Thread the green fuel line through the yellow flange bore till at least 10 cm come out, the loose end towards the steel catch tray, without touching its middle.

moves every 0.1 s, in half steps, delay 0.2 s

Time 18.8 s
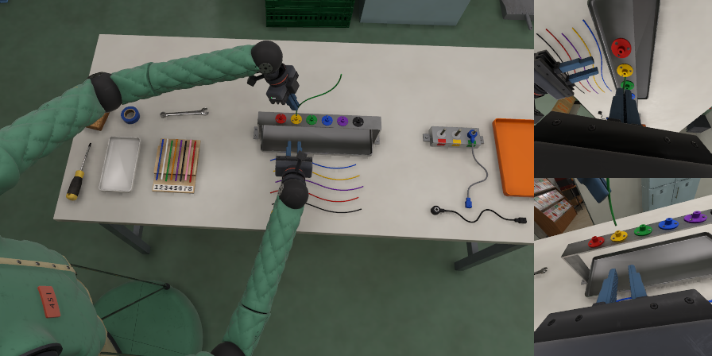C569 R519808402505538592600500495020e469814236 L519786422540590483539500592002e374765422

L499508496
L499506496
L499506496
hold
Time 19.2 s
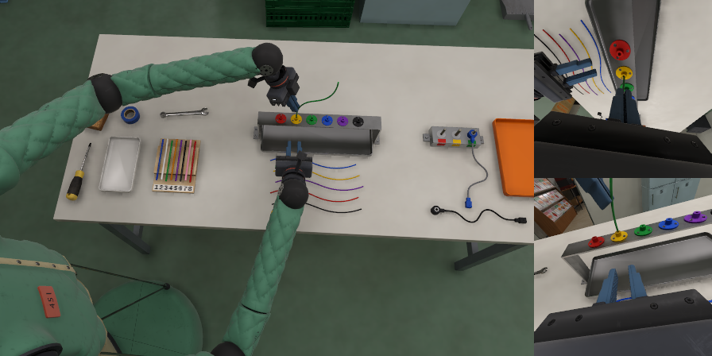C569 R519808402505538593600500495020e469814236 L519788422540590483539500592002e374766421

hold
L500496498
hold
hold
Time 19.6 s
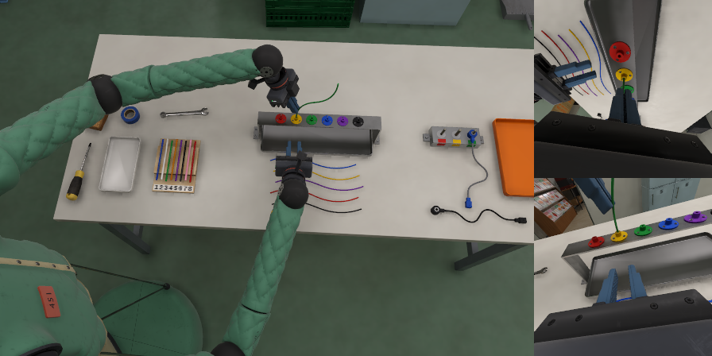C569 R519808402505538593600500495020e469814236 L519790422540590483539500592002e374767421

hold
R501498510511498491500 L498506496
R503498524520496481500 L498514496500500502500
R504500532523494477500 L498518496502500504500
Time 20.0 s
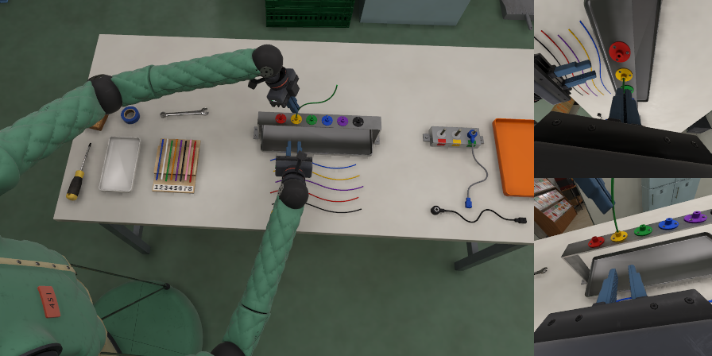C569 R519808402505538593600500495020e469814236 L519790422540590483539500592002e374766421

R502500532523494477500 L499516496502500504500
R502498532523494477500 L499518496502500504500
R500498534523494477500 L498518496502500504500
R502498534514498486500 L498516496
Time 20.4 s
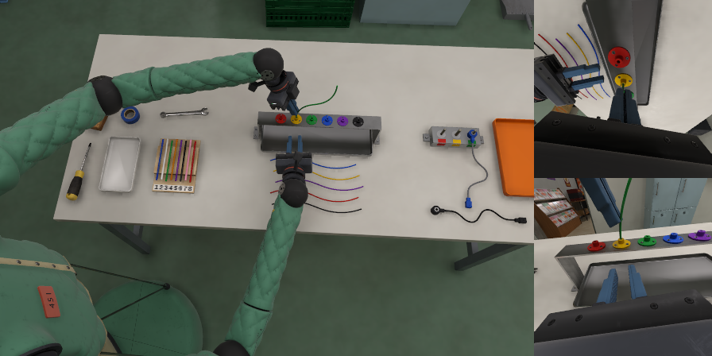C569 R519809409506522597599485498020e472813237 L519794422538591484539500592002e374767420

R504498534507500495500 L498516496501500504500
R500494532 L498510496
R499496524
R497496521
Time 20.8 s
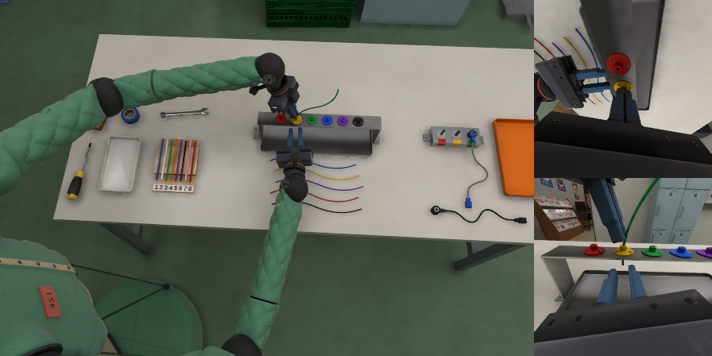C569 R520809417505510599597474498020e478808241 L519798421536592484540500592002e374768420

R498494518 L500496498
R499494510
R498494502
hold
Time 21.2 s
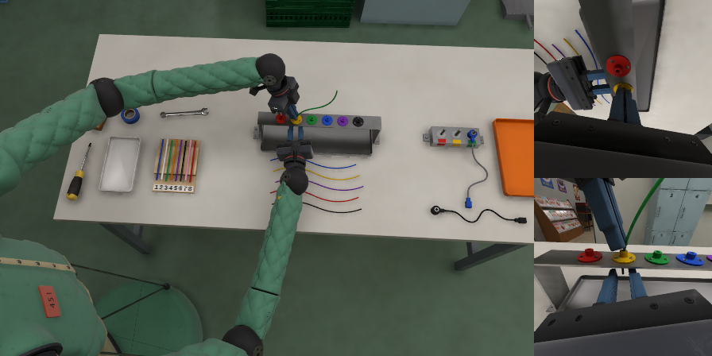C569 R520810422505510599597474498020e478806247 L519799421536592484539500592002e374769419

hold
hold
hold
hold
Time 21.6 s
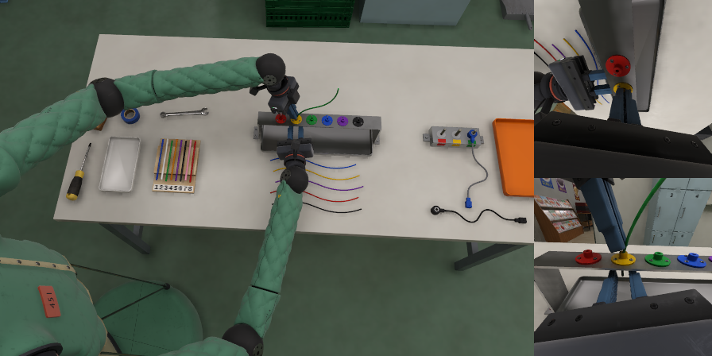C569 R521810423505510599597474498020e478806247 L519799421536592484540500592002e374768419

hold
hold
R498494496500500500480
hold
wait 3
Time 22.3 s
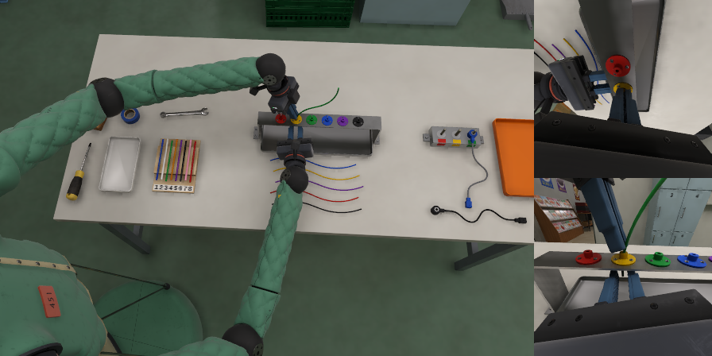C569 R520809423505510599597474498006e478806247 L519799421536592484540500592002e374768419

hold
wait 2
L499496496502500500538
hold
hold
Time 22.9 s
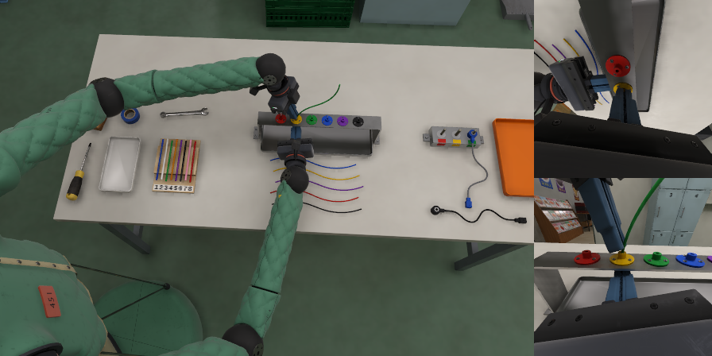C569 R521809423505510599597475497002e478806247 L519799421536592484540500592002e374768419

hold
hold
hold
hold
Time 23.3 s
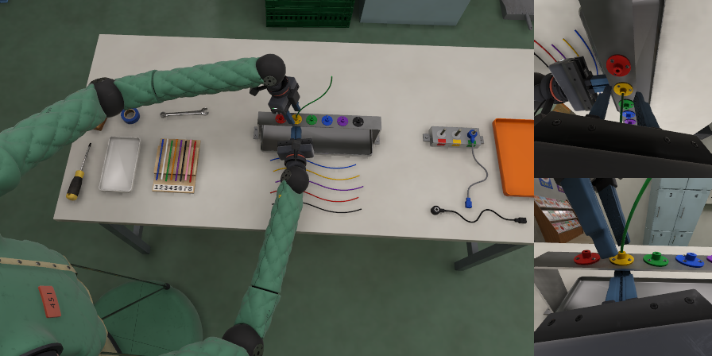C569 R521809423505510599597475497002e478806247 L519799421536592485540500592040e374768420

hold
R494496497 L492490501497500494500
R494498497 L479480507494500487500
R492502497496498499500 L465470513491500479500
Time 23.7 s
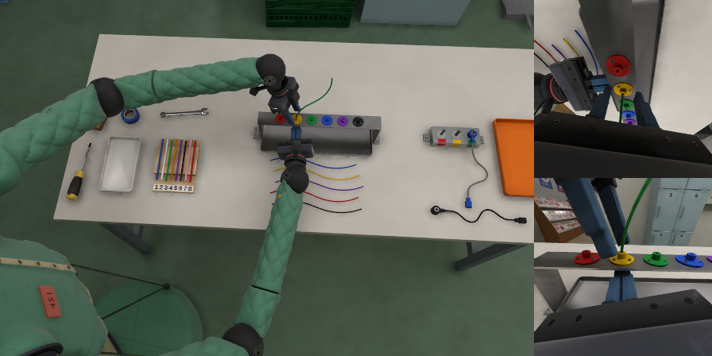C569 R521809423505510599597475497002e478806247 L519799421536592485540500592040e374768420

R492508497488498500500 L455462514489500475500
R493516495478500501500 L452456518488500471500
R493522491472500504500 L452456518488500469500
R494526487467502508500 L454460516488500471500
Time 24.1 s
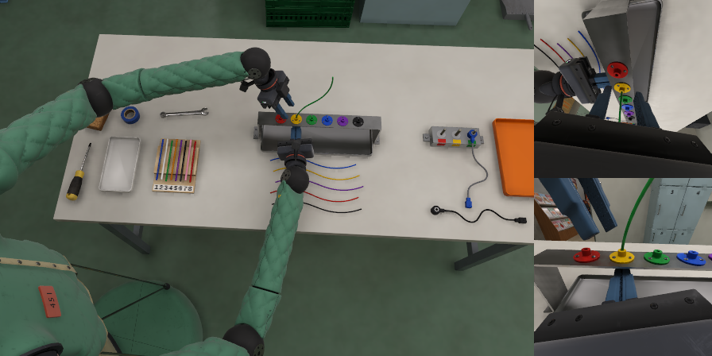C569 R521811423505514599597475499002e479806247 L513794424548586480539500592040e363772421

R496532482463504513500 L457462514489500475500
R495534478463504513500 L467468510489500479500
R497534474461504513500 L471474510491500481500
R499530474461506513500 L482482504494500487500
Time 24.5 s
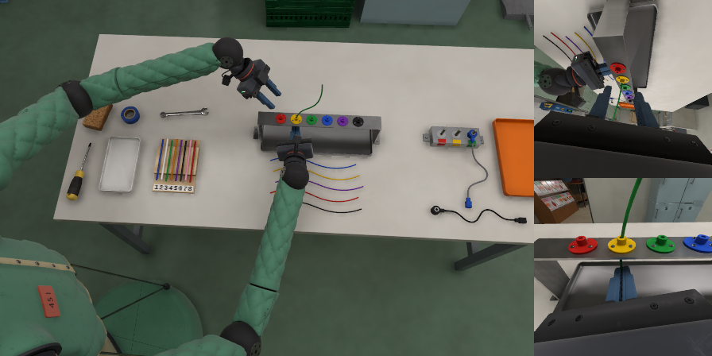C569 R521816420505535593598481502002e477807249 L503785428564572473539499592040e346776422

R499526474461508513500 L490488501
R499518474465508511500
R498510472467508510500 L500496498
R496506472469508512500
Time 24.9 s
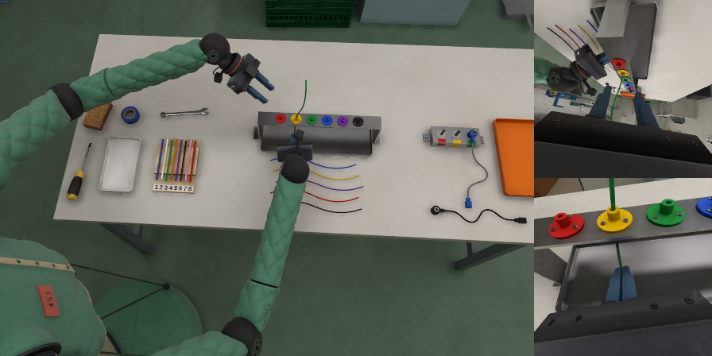C569 R520824416505560580600491501002e478805252 L498782430571564470539500592040e340778421

R497502476473508510500
R500500482481506507500
R499500490490504503500
hold
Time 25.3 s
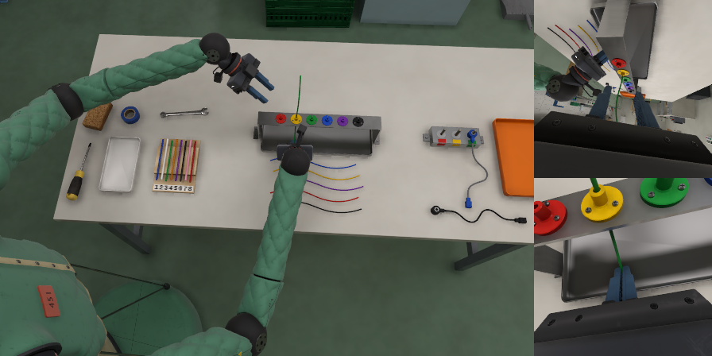C569 R520826411504576565600499496002e482802255 L498782430570564470539500592040e340778421

hold
hold
R500496498500500500524
hold
hold
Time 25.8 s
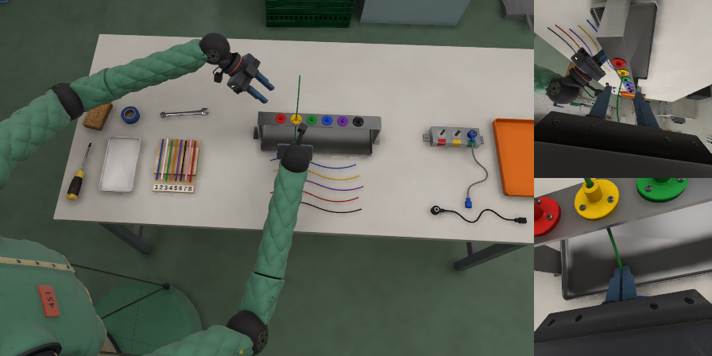C569 R520826410504579561600500494002e482801255 L499782430570564470539500592040e340778421

hold
R499488492504500499500
R499472480508500499500
R498458466514500500500
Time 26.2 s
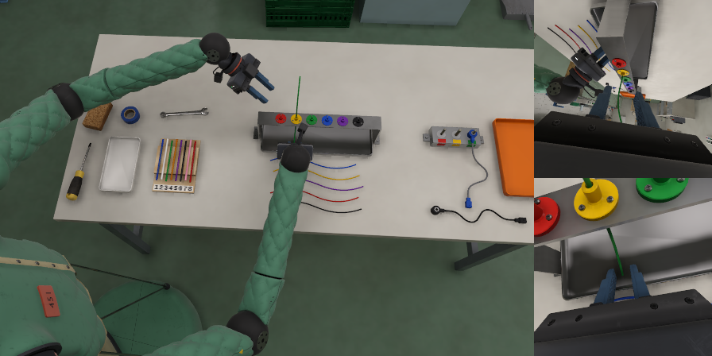C569 R520826410504579561600500494026e482801255 L499782430570564470539500592040e340778421

R498446456520500499500 L499496496
R497442448522500499500
R497442444522498499500
R497448446520498499500e491518449
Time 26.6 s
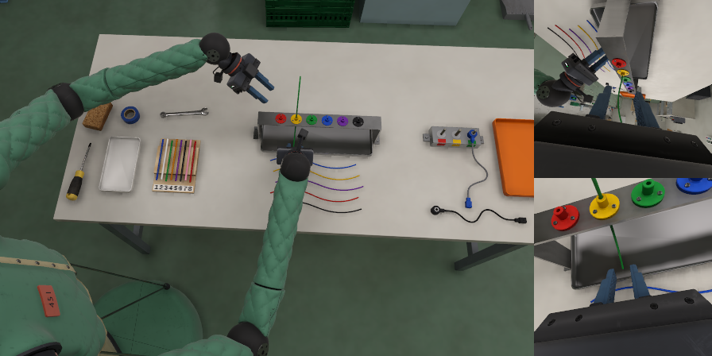C569 R519818404504573569600500494026e482804246 L499782430570564470539500592040e340778421

R496458452516500500500e488516457
R497466462514500500500
R498472468512500498500
R499482476508500499500
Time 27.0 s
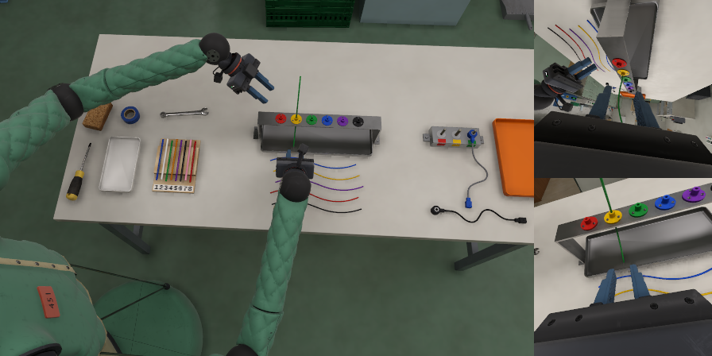C569 R519808393504562578600500495026e481808234 L498782430570564470539500592040e340778421

hold
hold
hold
hold
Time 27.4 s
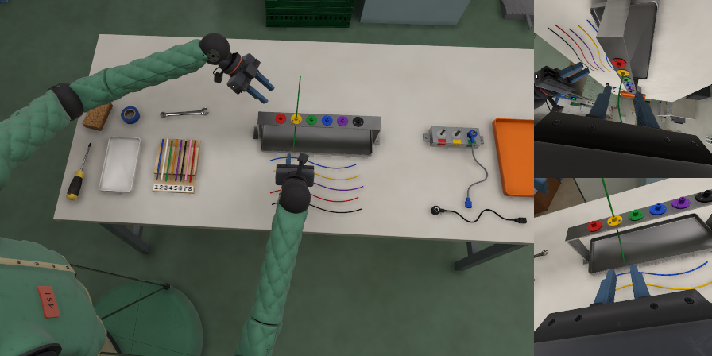C569 R519804388505558582600500495026e480809228 L499782430570564470539500592040e340778421

hold
R498496498
hold
hold
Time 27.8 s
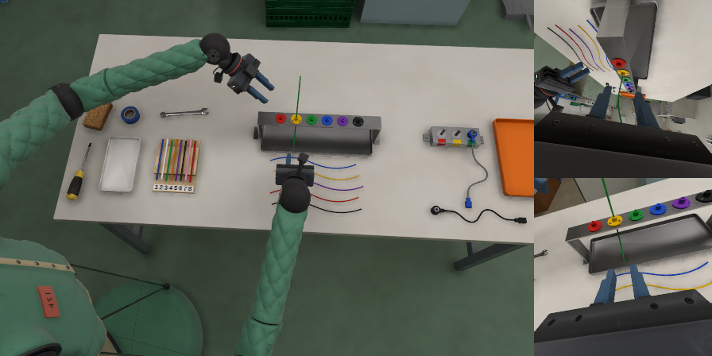C569 R519804388505558582600500495026e480809228 L499782430570564470539500592040e340778421

R500496498
hold
hold
hold
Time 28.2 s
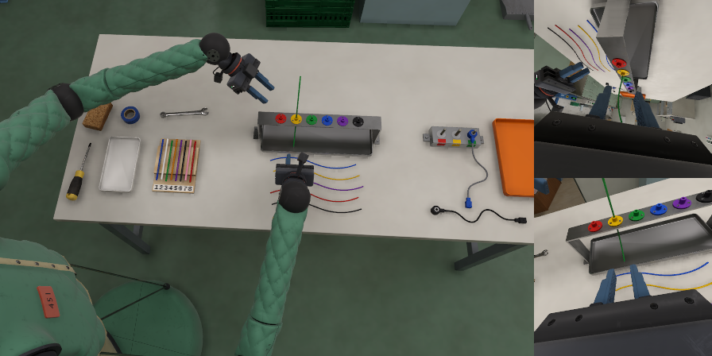C569 R518804388505558582600500495026e480809228 L499782430570564470539500592040e340778421

done
